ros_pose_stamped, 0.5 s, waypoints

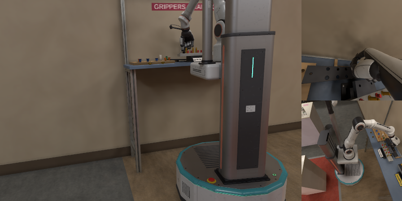R 664 107 918, -7 4 -100, 93 -36 -8, 0, tips 36 109 138, 30 115 177, 7 57 91, -14 53 84, -30 53 78. Base. Camera -1203 552 934, 97 -7 -21, -9 -100 -5
pose: {position: {x: 0.6640, y: 0.1075, z: 0.9177}, orientation: {x: -0.825, y: -0.565, z: 0.016, w: 0.035}}
gripper: {position: 0.0000}
thumb: {thumb_x: 0.0359, thumb_y: 0.1093, thumb_z: 0.1379}
index: {index_x: 0.0298, index_y: 0.1152, index_z: 0.1767}
middle: {middle_x: 0.0075, middle_y: 0.0571, middle_z: 0.0906}
ring: {ring_x: -0.0136, ring_y: 0.0534, ring_z: 0.0836}
little: {little_x: -0.0298, little_y: 0.0533, little_z: 0.0776}
base: {forward: 0.0000, left: 0.0000, turn_left: 0.000}

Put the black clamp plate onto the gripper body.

pose: {position: {x: 0.6646, y: 0.1204, z: 0.9127}, orientation: {x: -0.656, y: -0.755, z: -0.006, w: 0.004}}
thumb: {thumb_x: 0.0370, thumb_y: 0.1179, thumb_z: 0.1281}
index: {index_x: 0.0290, index_y: 0.1008, index_z: 0.1760}
middle: {middle_x: 0.0075, middle_y: 0.0566, middle_z: 0.0912}
ring: {ring_x: -0.0144, ring_y: 0.0526, ring_z: 0.0843}
little: {little_x: -0.0291, little_y: 0.0528, little_z: 0.0781}
